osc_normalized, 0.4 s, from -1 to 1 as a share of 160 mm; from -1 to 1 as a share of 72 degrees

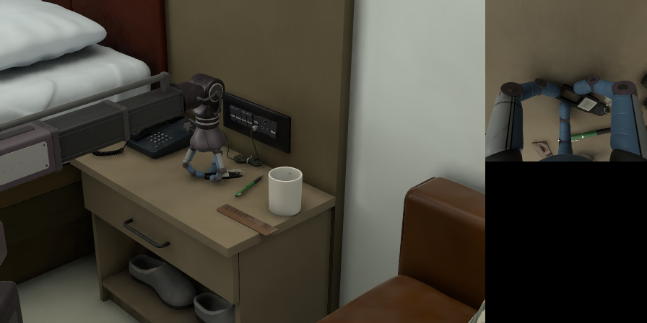R 612 -505 499, 0 0 -100, 16 -99 0, 27, tips 0 -19 130, 21 9 131, -21 9 131. Camera -1244 -699 1431, 90 5 -43, 5 -100 -1

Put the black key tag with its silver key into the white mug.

[0.000, 0.001, 0.243, 0.002, 0.000, 0.000, 0.84, 0.000, 0.000, 0.000, 0.000, 0.000, 0.000, 0.000, 0.000, 0.000]
